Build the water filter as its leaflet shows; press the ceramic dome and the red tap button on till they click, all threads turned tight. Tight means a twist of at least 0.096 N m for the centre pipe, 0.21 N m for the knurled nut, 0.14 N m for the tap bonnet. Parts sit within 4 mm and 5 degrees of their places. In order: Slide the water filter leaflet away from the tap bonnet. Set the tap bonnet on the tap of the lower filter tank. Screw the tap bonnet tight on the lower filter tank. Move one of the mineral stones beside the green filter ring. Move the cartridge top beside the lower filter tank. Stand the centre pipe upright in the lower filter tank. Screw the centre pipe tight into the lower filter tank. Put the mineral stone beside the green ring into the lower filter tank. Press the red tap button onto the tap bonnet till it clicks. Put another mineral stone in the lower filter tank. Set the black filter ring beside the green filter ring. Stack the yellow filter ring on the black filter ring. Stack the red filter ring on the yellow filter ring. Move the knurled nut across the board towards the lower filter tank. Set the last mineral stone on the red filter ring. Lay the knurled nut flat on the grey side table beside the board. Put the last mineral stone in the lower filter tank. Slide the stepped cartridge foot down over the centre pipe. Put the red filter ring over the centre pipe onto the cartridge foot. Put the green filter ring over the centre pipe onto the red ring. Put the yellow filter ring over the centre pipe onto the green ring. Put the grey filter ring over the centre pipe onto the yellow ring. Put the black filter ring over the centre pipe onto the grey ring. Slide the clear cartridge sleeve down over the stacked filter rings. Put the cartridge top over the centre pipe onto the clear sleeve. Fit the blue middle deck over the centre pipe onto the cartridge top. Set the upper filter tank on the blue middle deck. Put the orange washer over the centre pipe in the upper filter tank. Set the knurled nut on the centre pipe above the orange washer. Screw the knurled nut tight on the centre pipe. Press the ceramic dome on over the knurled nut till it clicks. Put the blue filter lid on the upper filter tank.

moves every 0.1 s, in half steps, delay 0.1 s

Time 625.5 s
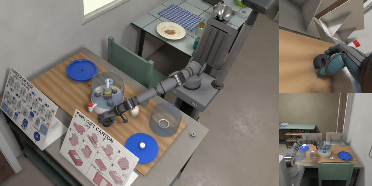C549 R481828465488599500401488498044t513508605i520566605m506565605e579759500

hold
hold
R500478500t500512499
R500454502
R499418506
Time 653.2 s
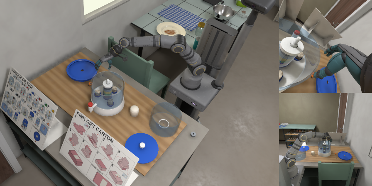C549 R469778533483598495408482465068t513499604i520579605m506579605e577724541

R462600607494524521500
R464604605494524521500
R464606603494524521500
R464604605494524521500
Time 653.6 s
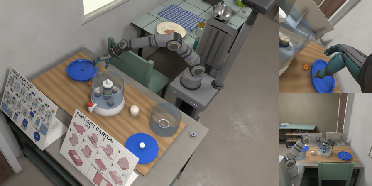C549 R463790548472596494407471476068t513499604i520579605m506579605e572728550

R466602603496524519500e464570587
R469594596498522516500e463570549
R472582584500518516500e463566514
R476564567500514514500
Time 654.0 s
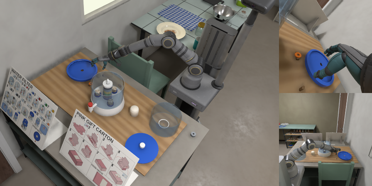C549 R457809566461592496409461491068t513499604i520579605m506579605e567738564

R482546550499512512500
R488528532
hold
hold
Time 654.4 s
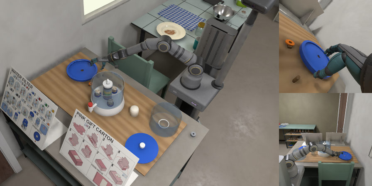C549 R454818575455589498411455497068t513499604i520579605m506579605e563746565

hold
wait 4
R502498498
hold
hold
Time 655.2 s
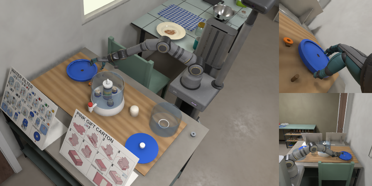C549 R453818576454589498411454498068t513499604i520579605m506579605e562747565

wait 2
R502510498t500506500i500494500m500494500
R502520498502500502500t500512500i500489500m500489500
R504532498t500512500i500488500m500488500
R502538500t500512500i500488500m500488500
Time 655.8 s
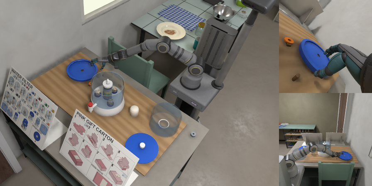C549 R454819576454589498411454498057t513504605i520574605m506574605e562747564

R502542500t500511500i500489500m500488500
R500540500t499509500i500495500m500495500
R502530500t499503500i500496500m500496500
Rt500503500m500498500
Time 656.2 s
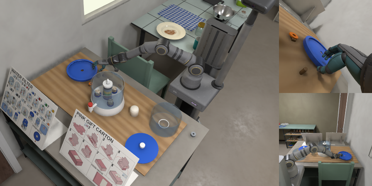C549 R454825576454589499411454497030t513517605i520560605m506560605e560751563

Rt500502499i500497499m500497499
Rt501507499i500495499m500495499
Rt501507499
hold
